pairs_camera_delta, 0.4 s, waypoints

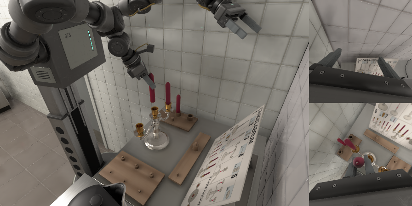R -10 -79 736, 55 64 53, 19 53 -83, 21. L 322 -242 589, 61 75 -25, -72 40 -57, 110. Camera 1507, -5 -84 -54

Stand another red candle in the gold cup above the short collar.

R: position x=+8 y=+24 z=-17 rotation rx=-0.3 ry=+0.4 rz=+0.7 grip=-21 | L: position x=+1 y=+0 z=+0
